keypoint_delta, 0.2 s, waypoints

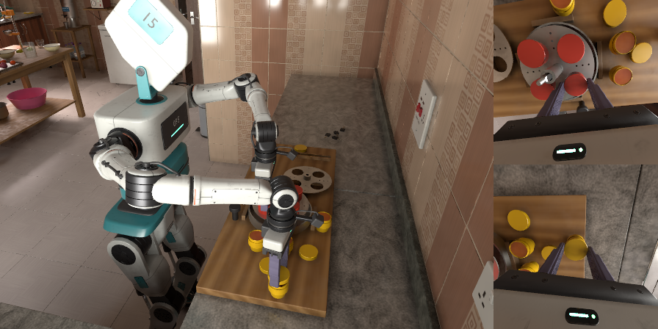R 75 728 660, 0 100 0, -39 0 -92, 57. L 56 718 958, 2 100 2, -22 2 -98, 57. Base. Camera 832, -1 51 86, 100 1 0

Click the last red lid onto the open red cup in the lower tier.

R500500500496500490504500508 L499514498505501514501499494 B500500500
